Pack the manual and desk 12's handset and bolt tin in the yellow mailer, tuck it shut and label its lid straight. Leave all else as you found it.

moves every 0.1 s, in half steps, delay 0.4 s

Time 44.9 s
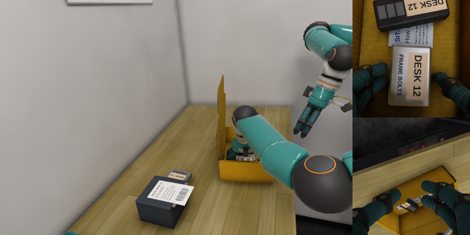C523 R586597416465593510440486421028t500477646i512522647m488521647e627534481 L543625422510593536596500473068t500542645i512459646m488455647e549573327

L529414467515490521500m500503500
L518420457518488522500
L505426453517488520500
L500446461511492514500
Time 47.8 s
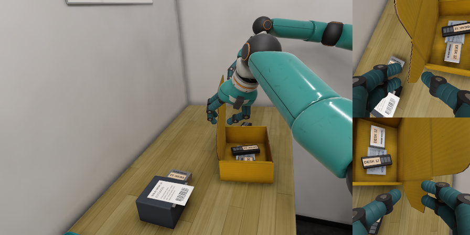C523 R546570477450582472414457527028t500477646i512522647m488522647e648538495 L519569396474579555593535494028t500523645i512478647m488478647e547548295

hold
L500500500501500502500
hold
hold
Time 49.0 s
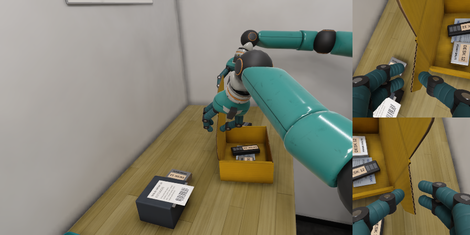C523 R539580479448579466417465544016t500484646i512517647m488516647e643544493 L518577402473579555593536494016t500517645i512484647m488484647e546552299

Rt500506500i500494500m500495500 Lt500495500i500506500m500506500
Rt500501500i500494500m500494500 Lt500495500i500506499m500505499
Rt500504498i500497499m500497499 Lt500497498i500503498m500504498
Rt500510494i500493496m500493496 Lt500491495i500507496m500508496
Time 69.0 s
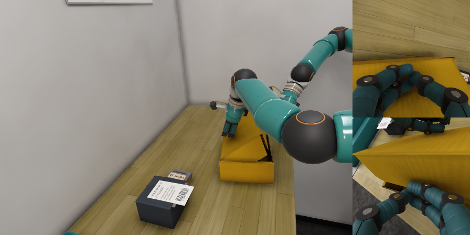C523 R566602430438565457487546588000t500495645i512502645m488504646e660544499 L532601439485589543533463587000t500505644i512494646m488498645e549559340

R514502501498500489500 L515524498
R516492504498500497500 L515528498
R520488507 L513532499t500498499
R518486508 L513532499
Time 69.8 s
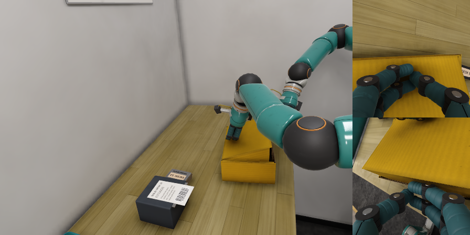C523 R572604431449573454497551586000t500495645i512504646m488504646e661541499 L535606438486589543533463587000t500506644i512495646m488499644e549562339

R500500500
hold
hold
Lt500499500
hold
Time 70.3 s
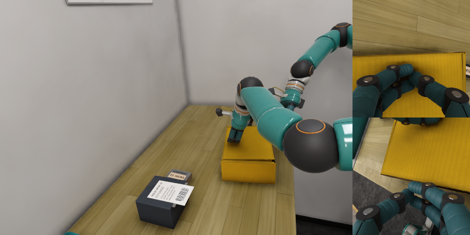C523 R574603431449573454496551586000t500495645i512504646m488504646e662540499 L536607438486589543534463587000t500506644i512495646m488499644e549563339

hold
Lm500495502
Lt500499499
hold
hold
Lm500495503
hold
Lt500499500
Lt500499500
Lt500500499
Lt500500499
hold
hold
Lt500499500
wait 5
R491500520504502495500 L494494490498506504500t500501500m500493503
R478500541509504488500 L485480479497512511500t500507501i500495500m500487503
R467498562511506479500 L466472458495526526500t500516502i500488501m500480503
R457498577513508476500 L452476438489540539500t500518501i500484500m500481501
R456500579513510476500 L445486428485546546500t500512500i500488500m500487500
R462504574513510478500e460490487 L446496425484546547500t500505500i500493500m500494500
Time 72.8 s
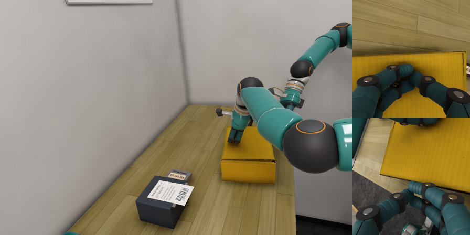C523 R572603434450575456499550587000t500495645i512504646m488504646e661540499 L535606437485589542537465586000t500508644i512494646m488496645e548561337

R477518551510506485500 L446504425481544546500m500499500
R492530526507502491500 L446506425478544546500t500499500
R499528510502502496500 L448504424477542544500t500499500m500501500
R501522502 L452508424474542543500t500499500m500501500
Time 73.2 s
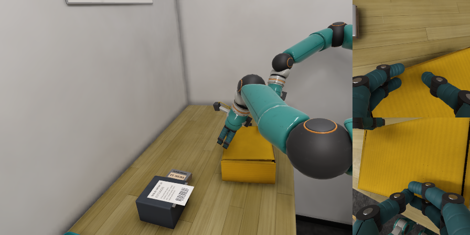C523 R564603451462586466512541591000t500495645i512504646m488504646e654538497 L525602423471586541568488573030t500525645i512480646m488476647e545556323

R502518499 L457512421470542543500t500499500m500501500
R503518498 L463518418468540544500m500501500
R502514499 L466522415467538543500
R502508499 L466522415464536542500t500499500m500501500
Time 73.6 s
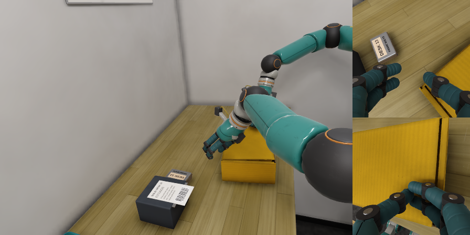C523 R562609456466589470516537592000t500495645i512504646m488504646e651540496 L513603407455580540585524546030t500525645i512478646m488476647e545553307

L464522419462534541500
L462524427462532539500
L461520451469524530500
Rt500502499 L469514474478516522500
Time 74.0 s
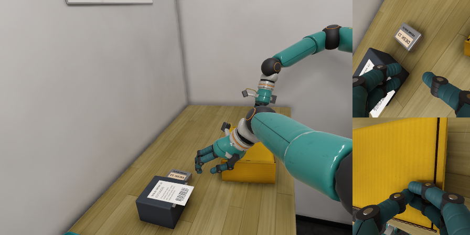C523 R562611456466589470516536592000t500495645i512504646m488503645e651541496 L504607388441572536580560510029t500524645i512478646m488477647e548550293

L480508491488508512500
hold
hold
hold
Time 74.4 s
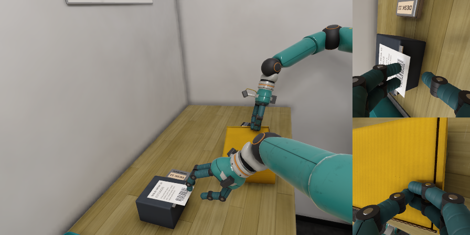C523 R562611456466589471516536592000t500495645i512504646m488503645e651541496 L496611375430564532560577478028t500523645i512478646m488478647e550550287

Rm500501501
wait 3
Rm500501500
hold
hold
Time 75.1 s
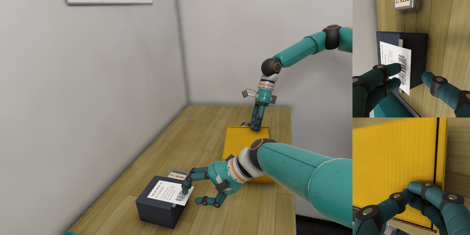C523 R562611456466589470516536592000t500495645i512504646m488503645e651541496 L494611374429563532557578474028t500523645i512478646m488478647e550550287

R502506499 L490502503t500499500i500502500m500503500
R502508499 L482504506t500496500i500505500m500505500
L479504508500498500500m500505500
L482502506t500496501i500505500m500505500
L489500504t500496501i500505500m500505500
Lt500496500i500505500m500505500
Lt500495500i500505500m500505500
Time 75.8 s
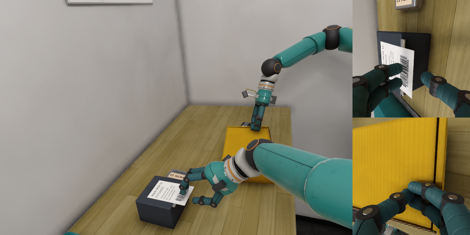C523 R562611456466589471516536592000t500495645i512504646m488502645e651541496 L491612375429563531558578474021t500520645i512482646m488482647e549551288

Lt500495500i500505500m500505500
Rt500502499 Lt500495500i500505500m500505500
Lt500495500i500505500m500505500
Lt500495500i500505500m500506500
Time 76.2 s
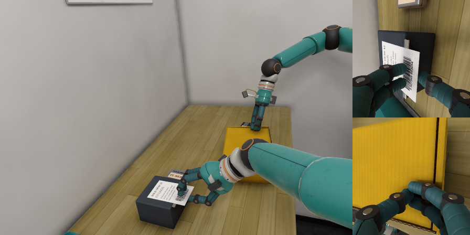C523 R562611456466589470516536592000t500495645i512504646m488502645e651541496 L490612376429563531558578475011t500516646i512487647m488487647e549551289

Lt500498499i500502499m500502499
Lt500495497i500504498m500504498
Lt500492496i500506497m500506497
Lt500492496m500507497
Lt500493497i500507497
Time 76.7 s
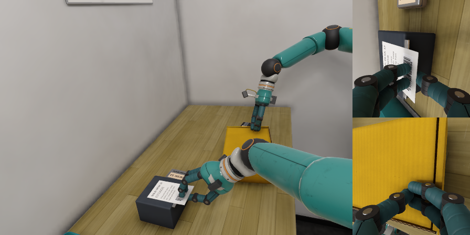C523 R562611456466589471516536592000t500495645i512504646m488502645e651541496 L490612376429563531557578475002t500511646i512492647m488492648e549551289

Rm500502501 L497496502m500507497
L487482505
Rt500501499 L477466509e497476511
L472458512
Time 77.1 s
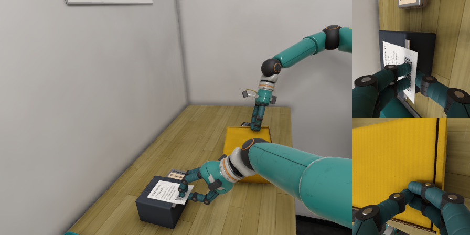C523 R562611456466589471516536592000t500495645i512504646m488502645e651541496 L490611376429563531557578475000t500509645i512492647m488492647e549551289

L472456512
Rt500502499 L474454511
L472454512
L472456512t500498499i500506497m500506497
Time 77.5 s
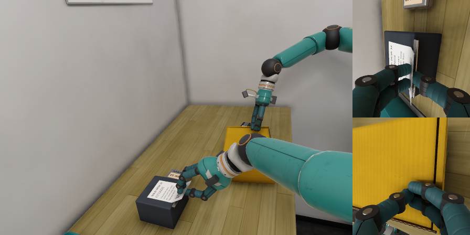C523 R562611456466589471516536592000t500494645i512504646m488502645e651541496 L487606377429563531558578475000t500507644i512493646m488494646e549547291

L485456518500498500500
L506454529
L526454540500498500500
L543456549500496500500
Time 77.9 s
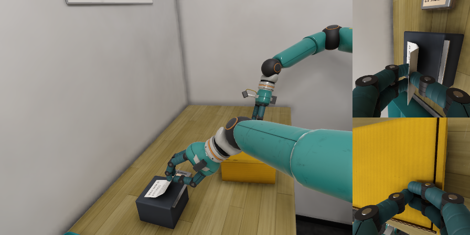C523 R562611456466589471516536592000t500494645i512504646m488502644e651541496 L481597380429563531558578475000t500507643i512493646m488494646e548543293

L553462554
L563472558500496500500
L570484559500496500500
L578492561500496500500e496490560
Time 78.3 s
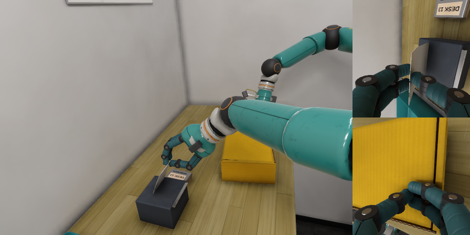C523 R562611456466589471516536592000t500494645i512504646m488502644e651541496 L484587386429563530558578476000t500507644i512494646m488494646e547539299

L582500563500494500500e498492567
L583502562e500496574
L583504562500496500500
L583500562500496500500
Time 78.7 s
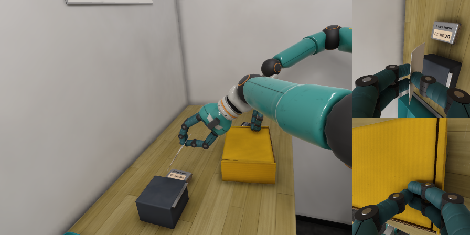C523 R562611456466589471516536592000t500494645i512504646m488502644e651541496 L498581399428563528559578477000t500507644i512494646m488494646e546537310

L584500564500496500500
L584500564500496500500
L584500564500496500500
L581500561500496500500
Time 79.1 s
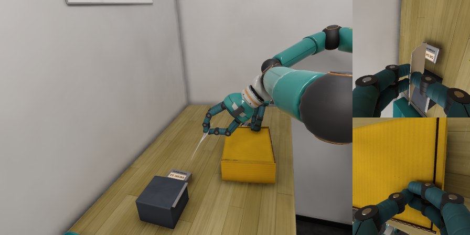C523 R562611456466589470516536592000t500494645i512504646m488502644e651541496 L517582413427563526559578479000t500507644i512494646m488494646e547537327

L571502553500496500500
L554502540
L538510529502498499500
L525518518
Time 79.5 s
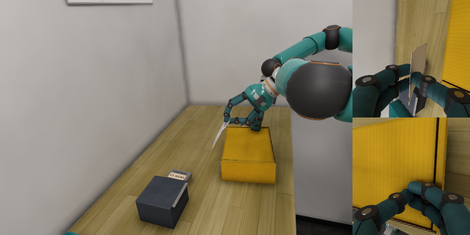C523 R562611456466589471516536592000t500494645i512504646m488502644e651541496 L535582426426563523560578481000t500507644i512494646m488494646e552537346

L515528510
L507532503
L504532500
L512532497
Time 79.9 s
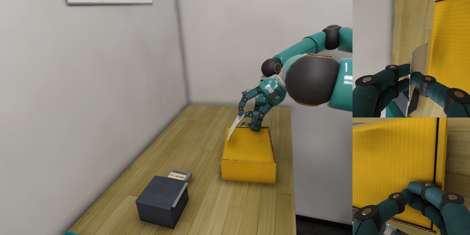C523 R562611456466589471516536592000t500494645i512504646m488502644e651541496 L546583434425563522560578483000t500507644i512494646m488494646e556538356

L519528496
L522526494t500497500i500506497m500506497
L523524491
L524526493
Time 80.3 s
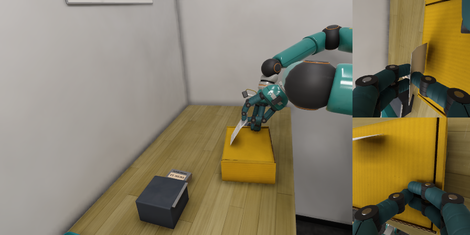C523 R562611456466589471516536592000t500494645i512504646m488502644e651541496 L548590435425563522560578483000t500507644i512494646m488494646e557542358

L522526494
L520528495e510496513
L518528494e510490513
L516528495
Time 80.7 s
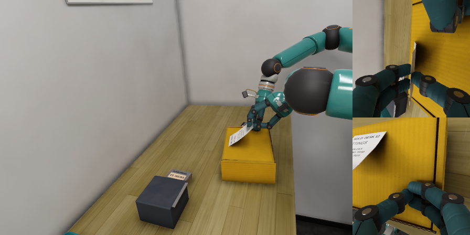C523 R562611456466589470516536592000t500494645i512504646m488502644e651541496 L553595433425563522560578483000t500508644i512494646m488494646e558545359

L511524498499500498500
hold
L500500500
L500500500
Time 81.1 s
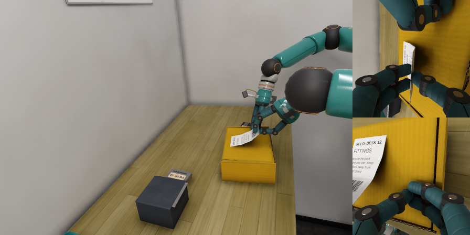C523 R562611456466589470516536592000t500494645i512504646m488502644e651541496 L557601432425562522560578483000t500508644i512494646m488494646e559545362

hold
R496494498t500501499
R489476493
R463464489
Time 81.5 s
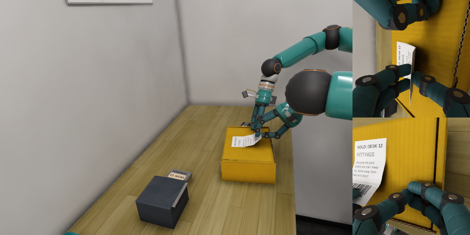C523 R562611456466589470516536592000t500494645i512504646m488502644e651541496 L558603432425563522560578483000t500508644i512494646m488494646e559546362

R431468490t500502499
R412480480
R408488466
R421494454e425502452
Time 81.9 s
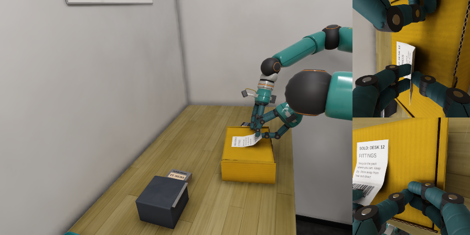C523 R560608455466589470516536592000t500494645i512504646m488504645e648540495 L558604432425563522560578483000t500508644i512494646m488494646e559546362

R445498439
R466504443m500499500
R483514464
R493524484t500502500
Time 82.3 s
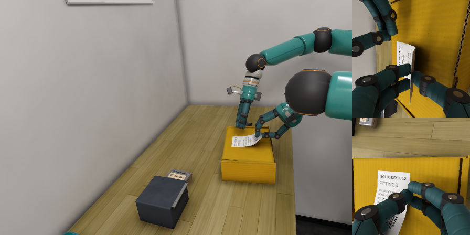C523 R542604450467589470516537592000t500494644i512504646m488504645e631541485 L558604432425563522560578483000t500508644i512494646m488494646e559546362

R499528494
R499530498
R500530500t500503499
R500522500m500499500
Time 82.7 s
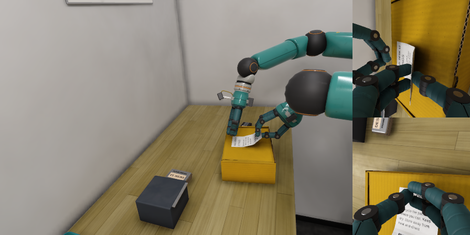C523 R535606439467590471516536592000t500494644i512504646m488504646e625543480 L558603432425563522560578483000t500508645i512494646m488494646e559546362

R502516499
hold
Rt500503499
Rm500503502
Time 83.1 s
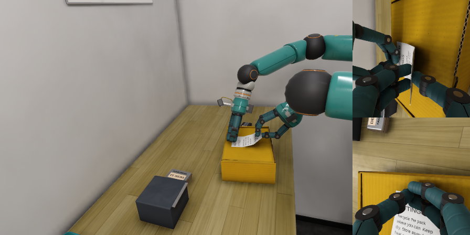C523 R535611439466589471516536592000t500494645i512504646m488501644e624545480 L558603432425563522560578483000t500508645i512494646m488494646e559546362

Rt500502499 Lt500498500i500503499m500503499
R501512497 Lt500501500i500501500m500501500
Lt500502500i500498500m500498500
Rm500504502 Lt500503500i500497500m500497500
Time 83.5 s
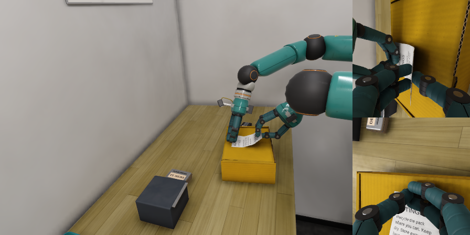C523 R535611439466589471516536592000t500494645i512504646m488500644e624545480 L558604432425563522560578483000t500508645i512494646m488494646e559546362

Lt500504500i500496500m500496500
Lt500507500i500493500m500493500
Lt500508500i500494500m500493500
Lt500507501i500495501
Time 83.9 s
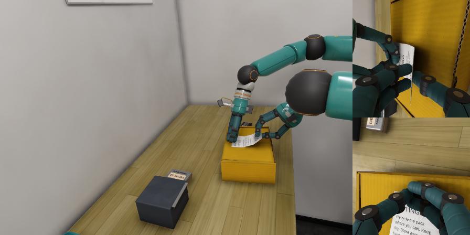C523 R535611439466589471516536592000t500494645i512504646m488500644e624545480 L558604432425563522560578483000t500509645i512493646m488493646e559546362

Lt500505501
Rt500502498m500504502
Li500499500
Rt500501499
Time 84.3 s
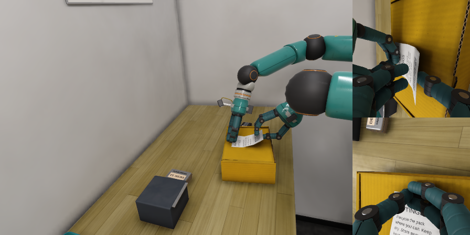C523 R535611439466589471516536592000t500494645i512504646m488501643e624545480 L558604432425563522560578483013t500517645i512487646m488486646e559546362

Lt500499500
hold
Lt500498500
Rm500505503 L500500500
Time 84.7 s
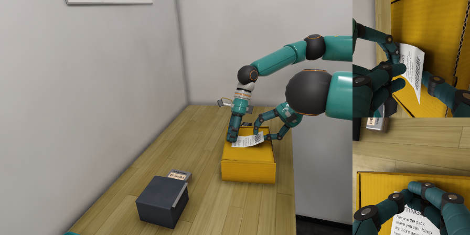C523 R535611439466589471516536592000t500494645i512504646m488501643e624545480 L558604432425563522560578483018t500520646i512485647m488485646e559546362

L502500499
Lt500499500
L502500499
Lt500499500
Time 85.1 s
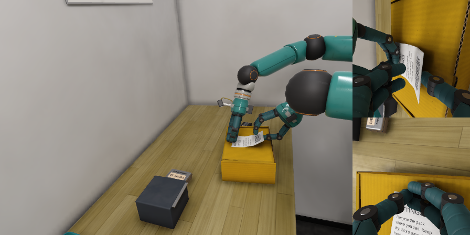C523 R535611439466589471516536592000t500493645i512503646m488501643e624545480 L558603432425563522560578483017t500519646i512484647m488485646e559546362

L502500499
L502500499
L503500498t500499499
hold
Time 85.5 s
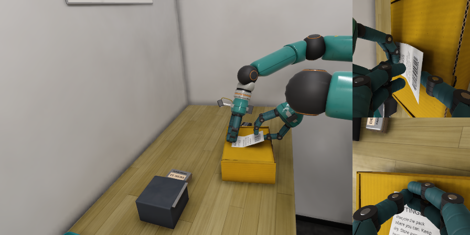C523 R535611439466589471516536592000t500493645i512503646m488501643e624545480 L559603432425563522560578483016t500518646i512484647m488485646e559546362

L504500500
hold
Rt500501500 L504500500
Rt500501499 L506500499
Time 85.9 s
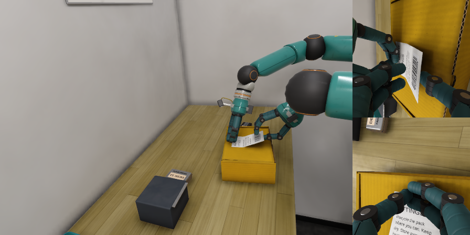C523 R535611439466589471516536592000t500493645i512503646m488500643e624545480 L559604432425563522560578483016t500517646i512484647m488485646e559546362

Rm500506503
Rt500501499 L506498499
hold
Rm500506503
